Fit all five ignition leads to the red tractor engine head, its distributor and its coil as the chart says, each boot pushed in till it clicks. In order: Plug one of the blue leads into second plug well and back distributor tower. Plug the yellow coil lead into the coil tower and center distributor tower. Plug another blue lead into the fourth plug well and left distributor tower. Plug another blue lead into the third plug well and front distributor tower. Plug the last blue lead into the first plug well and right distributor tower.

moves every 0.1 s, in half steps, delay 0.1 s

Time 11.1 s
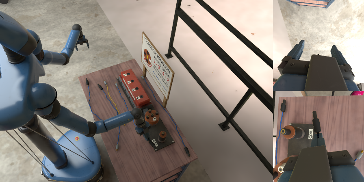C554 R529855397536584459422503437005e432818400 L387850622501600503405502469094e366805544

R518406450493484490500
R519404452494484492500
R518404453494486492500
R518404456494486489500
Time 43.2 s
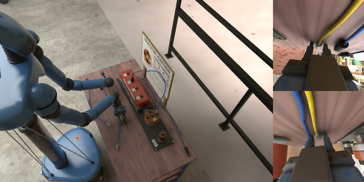C554 R484883444527577442590500543033e419819418 L441883547473576559409500458034e380821495

hold
hold
L501502501499500499500
R497504497
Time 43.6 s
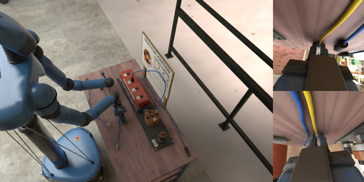C554 R484883445528576442590500543012e419818419 L441883547473576559409500458016e380821495

R497500497 L500500500
R497494497 L500494500
R497484497 L500484500
R499470499 L499470501
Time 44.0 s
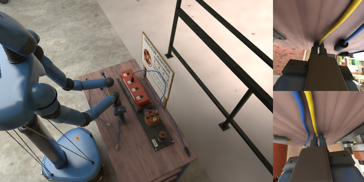C554 R484882445527576441590501543010e419819418 L441882547473577559409500458011e380822495

R499464499 L499464501
R500462500 L500462500
R501468499 L500468500
R501478499 L500478500
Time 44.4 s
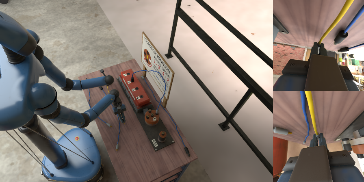C554 R484875444527577442590501543010e418819417 L441875547474577558409500458011e379822494

R500488500 L500486500
R500494500 L500494500
hold
hold
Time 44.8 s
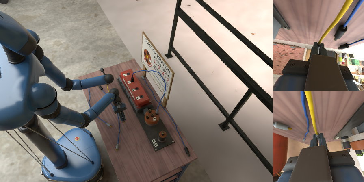C554 R484872444527576441590501543010e418819417 L441872547473577558409500458011e379822494

hold
R501498499504502499500 L503494497497500497500
R504494499507504496500 L504486493494498494500
R511488494513510493500 L508478489490494490500
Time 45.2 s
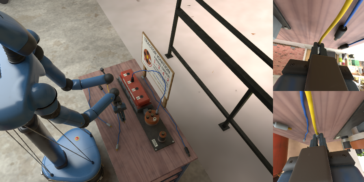C554 R484872444527577443591499542010e418820417 L441871547475578557409501458011e378822494

R518482490520514491500 L514472483484492487500
R527478484524518490500 L520470474481490485500
R538476478525520488500 L525470469480490483500
R548474474527522487500 L532472462479490482500
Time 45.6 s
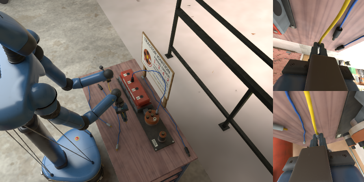C554 R489868442526584452595487530010e418821413 L445865542480586546412505452011e379822495

R555472470527522487500 L536474457479488482500
R561470467525522486500 L542474452479488482500
R563468464524522487500 L548474446479488482500
R565468463525522488500 L552472442480488480500
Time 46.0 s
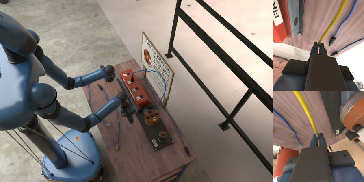C554 R502861435528589465596474509010e421821409 L453859532490595530418509443011e383820496

R566470461525522488500 L553472440480488480500
R565468463525524486500 L556476437479488482500
R563468464524524487500 L560476436480490480500
R562470465524524487500 L562476434481490482500
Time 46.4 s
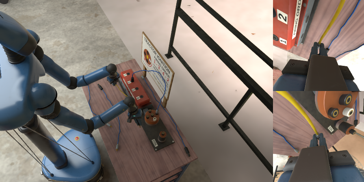C554 R516854427531592478593465486010e427819406 L466854518502599515425511434011e389818495

R559472466524524487500 L560478433483488483500
R555472467524524487500 L560480433483488483500
R552472470524524487500 L560480433483490483500
R549474473524524487500 L560480436484490485500
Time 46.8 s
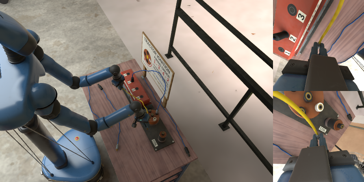C554 R529848419537592489584462462010e434817403 L480849504514599502433511427011e395815493

R546474476524524487500 L560482436484490485500
R542476477524524487500 L562482434486490483500
R538478478522524486500 L562482434486488483500
R534480483522524486500 L562484434486490483500
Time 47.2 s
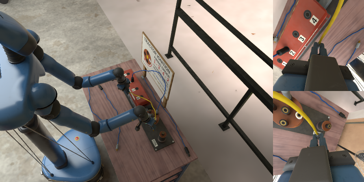C554 R540843414545589498572463441010e439815399 L494845489526596493440510420011e401811490

R531482486522524486500 L563484436486490483500
R528484486522526486500 L560484436486488483500
R525486488524526487500 L563484436484488482500
R521488490524524487500 L563486436486488480500
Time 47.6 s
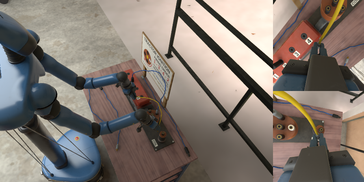C554 R547839410554584504554469422010e440815397 L508842475538591486449508414011e407807486

R520490491522524486500 L563488436486488480500
R517492494522524486500 L563488439486488480500
R514494494522524486500 L562490440486488480500
R513496496521526484500 L559492443486486478500
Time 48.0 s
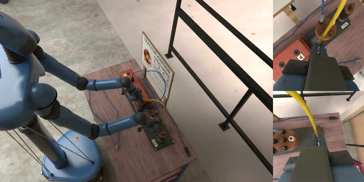C554 R551837409563577507536479409010e438816395 L522839460552583480458505409011e412803482

R511498497521526484500 L556492449486484478500
R513502498520524486500 L549498456486486478500
R513508498520522486500 L544502464487488479500
R508516500517518489500 L532512476491490483500
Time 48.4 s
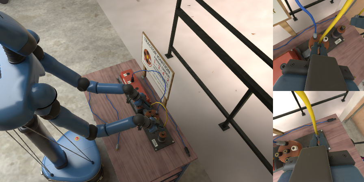C554 R554838408573568506516492402010e435818395 L534839449567571478469500405011e416799477

R506520500511512491500 L522516486494492486500
R503520500506506497500 L511518491
R501516501501502499500 L503516497
R500510500 L500510500
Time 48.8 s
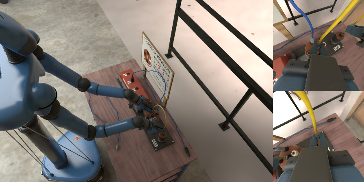C554 R555842408577564505507499400012e432819395 L539842446574564479473499404013e417797474

R500506500500500500500 L499504501
hold
hold
L500500500
hold
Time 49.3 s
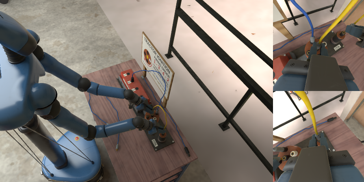C554 R556843408577564505507499400015e432819395 L539843446574564479473499404016e417796474

hold
hold
hold
L499498501
R499498501
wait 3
R497502500 L500502500499500499500
R499506501503500500500 L500506500
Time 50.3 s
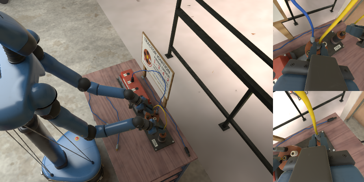C554 R555843408577564505507499400016e432819395 L539843446574564479473499404016e417796474

R500508500 L500510500
R500510500 L500510500
R500512500 L500510500
R500514500 L500512500
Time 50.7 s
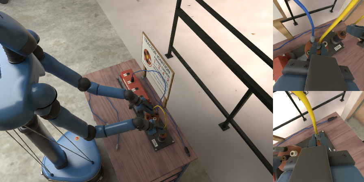C554 R555845408577564506507500400016e432819395 L539845446574564478473498404016e418796475

R500514500501500501500 L500514500501500501500
R500520500500500503500 L501520501
R501522501 L503524500501500504500
R501526501500500506500 L503526500
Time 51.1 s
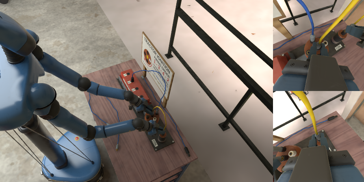C554 R555847408577563506507500400016e432819395 L539847446574563479473499404016e419795474

hold
hold
hold
L501518501
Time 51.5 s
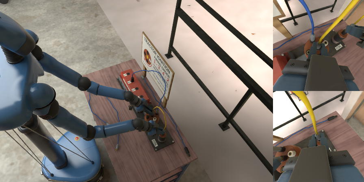C554 R555848408577563505507500400016e432819395 L539848446574564479473499404016e419794474

R501518501500500506500
L501520501
R503512503 L503526500
R503506503500500503500 L501534499
R503504503 L503542500501500507500
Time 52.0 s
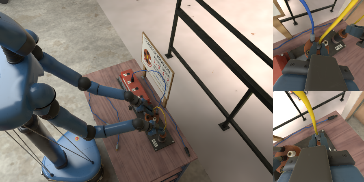C554 R555848408577564505507500400016e432819395 L539848446574564479473499404016e419794474

R504504504 L503548500503500508500
L503552500503500508500
L503556500
R506504506 L501556501
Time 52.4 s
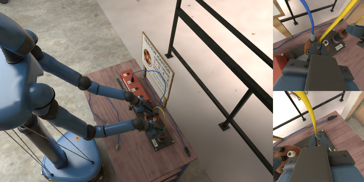C554 R555848408577563505506499400016e433818395 L539848446574564479473499404016e421792474

R511510500499500501500 L511510500499500501500
R511510500500500500500 L511508500500500503500
hold
hold
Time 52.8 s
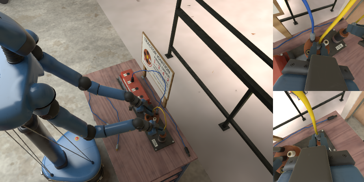C554 R555848408577564505507499400016e432819395 L539849446573565479473499404016e420793474

hold
R510512498
R507520501500500503500 L509510503
R506530503501498504500 L507510504499500499500
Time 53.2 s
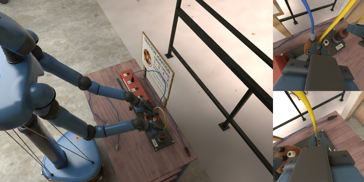C554 R555848408577564505507499400016e432819395 L539849446573565479473499404016e421792474

R507540501501498507500 L509510506
R507550501500500508500 L510510504
R508556500499500510500 L513512504
R510560501499500513500
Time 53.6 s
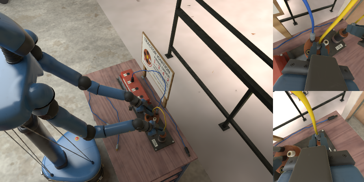C554 R555848408577563505507500400016e433818395 L539849446574564478473499404016e421792474

R510560501
hold
hold
hold
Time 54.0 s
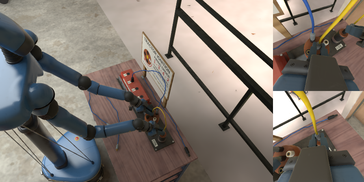C554 R555849408577564505507500400016e433818395 L539849446574564478473498404016e421792474

R507536501501500507500 L510508504
R507522501501500504500 L506506503501498501500
R506510503501500501500 L506502503
R506500503500500500500 L506500503501498499500
